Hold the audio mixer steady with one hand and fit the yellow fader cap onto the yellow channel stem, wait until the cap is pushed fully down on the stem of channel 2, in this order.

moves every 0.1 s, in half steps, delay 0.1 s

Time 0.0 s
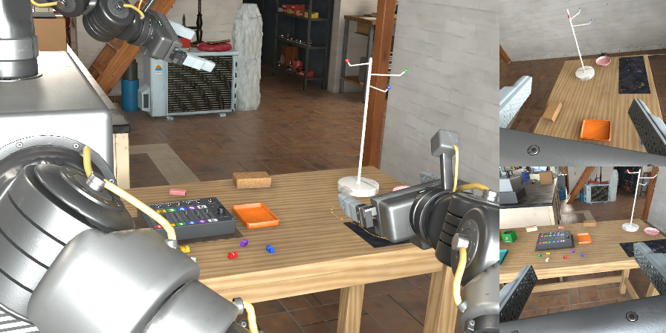C519 R546577446477515596594480526110e542597328 L474552576576533556541542419110e361521549

hold
Re502488491
Re504470478
Re506458471
Re506454471
Re507452473
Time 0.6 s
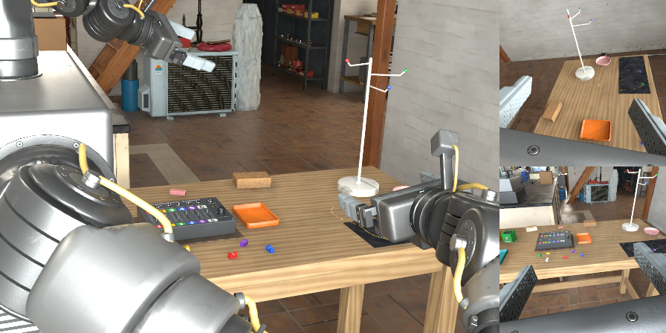C519 R546577446477515596594480526110e544589323 L474552576576533556541542419110e361521549

Re506452477
Re505454480
R497500503500500500460e504460486 L500502500498500501494
R482504518500498500460e509480508 L503508503497500503500
R466506539499498502460 L507516510492498509500
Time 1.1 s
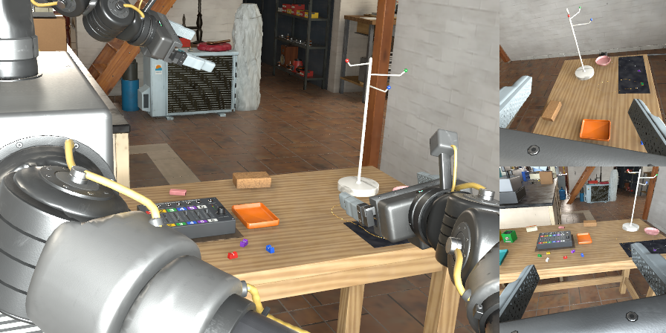C519 R544577447476515596594480526090e545579320 L474552576575535556541542419104e361521549

R449510561497496503460 L511528517487498512500
R438512572497494503460 L514534521486498515500
R431514579499494504460 L515538523484498517500
R429514579499496504460 L515538523483496520500
R425514578497496505467 L515540523481496520500
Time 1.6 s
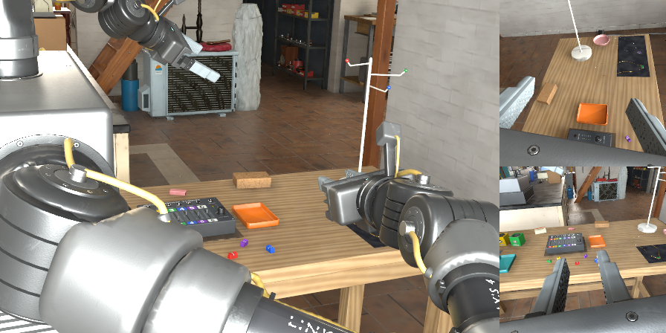C519 R528580466471515595594484531018e550584339 L478561582568552552538536415104e370515552

R426514576497494505500 L515540523480496518500
R426514576499494504500e506514592 L515540523482496518500
R426514576499494502500e502512593 L515540523483496520500
R426514574497496503500 L513538523481498520500
R425516572497496505500 L514538521480498518500
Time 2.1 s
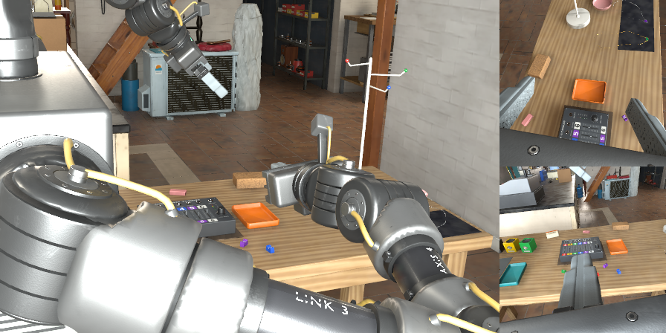C519 R507584486466516593592488536000e551589364 L482572588555572543535527410104e383510555

R423516573497494505500 L514538521482496518500
R421516573497494503500 L515538523482496518500
R421516573499494502500 L515536523480496518500
R421518571499496504500 L514538521481498520500
R422516569497496505500 L513536521483498520500
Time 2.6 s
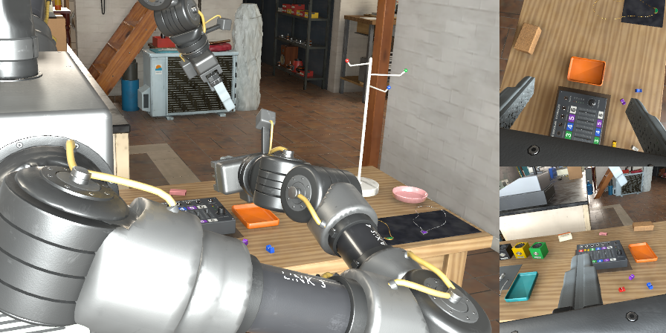C519 R486589506461517590591492541000e544594390 L486582594540587530534516407104e400506558

R422516569497494505500 L513536521482496518500
R420518569499494504500 L514536521482496518500
R420518567499496502500 L513536521482496518500
R418518568497496503500 L514536521483498520500
R421516565497496505500 L514534519482498518500
